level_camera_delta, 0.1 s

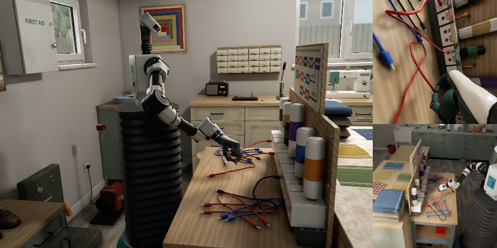R 217 529 1446, 11 83 -55, 98 0 20, 0, tips 18 42 106, 18 57 107, 6 46 62, -10 44 55, -22 42 50. Base. Camera 593, -1 22 98, 100 4 0

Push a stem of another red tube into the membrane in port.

R502500499500500500500t502512492i503488493m500500500r500500500l500500500 B500500500
